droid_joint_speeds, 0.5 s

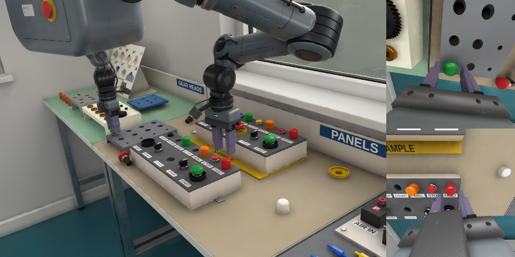R joints 55 40 -93 117 -79 -35 168, 294 -158 129, 0 0 -100, -7 -100 0, 38. L joints 72 69 -124 100 -40 -14 -78, 319 435 63, 0 0 -100, -25 -97 0, 48. Torso joints 589. Base. Camera -474 -803 601, 66 66 -37, 67 -73 -10

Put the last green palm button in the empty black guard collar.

[0.00, 0.00, 0.00, 0.00, 0.00, 0.00, 0.00, 0.60, -0.01, -0.02, 0.00, -0.01, 0.00, -0.01, 0.01, 1.00, 0.000, 0.000, 0.000, 0.000]
